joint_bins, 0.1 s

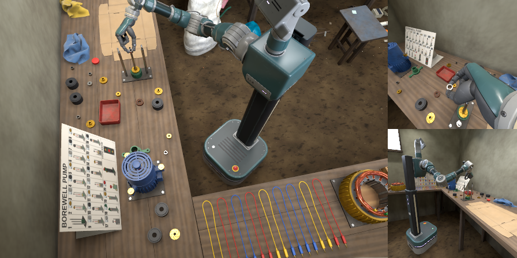R joints -21 56 63 90 93 -89 5, 360 -544 1068, 17 58 -79, 96 -28 0, 5, tips 16 33 124, 16 60 125, 7 45 63, -10 43 56, -22 42 50. Torso joints 724. Base. Camera 751 286 2036, -31 -30 -90, -74 68 3

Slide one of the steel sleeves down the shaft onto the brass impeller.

126 128 136 122 122 128 127 0 128 128 128 128 128 128 128 128 128 128 128 128 128 128 128 128 128 128 128
